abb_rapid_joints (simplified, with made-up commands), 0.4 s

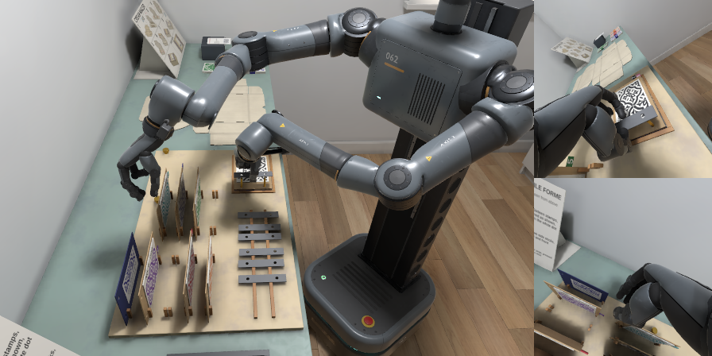R joints 65 49 -58 80 55 -74 86, 737 -199 221, 0 31 -95, 81 -56 -18, 14, tips 17 32 123, 25 62 125, 6 62 125, -13 40 66. L joints 59 0 -67 75 76 -62 -37, 407 -261 68, -1 0 -100, 38 92 0, 8, tips 17 -29 108, 25 -61 109, 6 -45 63, -13 -42 57. Torso joints 637. Base. Camera 924 459 814, -48 -59 -65, -80 60 3
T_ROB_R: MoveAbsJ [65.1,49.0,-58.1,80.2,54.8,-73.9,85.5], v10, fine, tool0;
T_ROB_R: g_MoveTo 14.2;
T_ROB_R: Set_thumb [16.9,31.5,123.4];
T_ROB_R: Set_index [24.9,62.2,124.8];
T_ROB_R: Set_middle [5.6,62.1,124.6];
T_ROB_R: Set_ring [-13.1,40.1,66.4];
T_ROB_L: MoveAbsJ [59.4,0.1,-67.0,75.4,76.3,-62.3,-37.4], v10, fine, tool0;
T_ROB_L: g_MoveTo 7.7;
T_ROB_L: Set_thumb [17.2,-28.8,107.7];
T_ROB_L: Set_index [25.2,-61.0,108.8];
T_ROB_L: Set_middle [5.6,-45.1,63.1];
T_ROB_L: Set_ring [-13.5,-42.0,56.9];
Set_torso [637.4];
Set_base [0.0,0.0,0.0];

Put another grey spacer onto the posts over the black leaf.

T_ROB_R: MoveAbsJ [68.5,40.5,-63.4,69.9,43.1,-66.0,88.3], v200, fine, tool0;
T_ROB_R: g_MoveTo 14.1;
T_ROB_R: Set_thumb [17.0,32.1,123.4];
T_ROB_R: Set_index [24.4,62.3,124.8];
T_ROB_R: Set_ring [-13.3,39.8,66.0];
T_ROB_L: MoveAbsJ [59.3,0.1,-67.0,75.5,76.2,-62.3,-37.4], v10, fine, tool0;
T_ROB_L: g_MoveTo 0.0;
T_ROB_L: Set_thumb [18.2,-33.8,105.7];
T_ROB_L: Set_index [25.3,-56.2,106.6];
T_ROB_L: Set_middle [5.6,-45.2,63.0];
T_ROB_L: Set_ring [-13.2,-41.2,57.6];
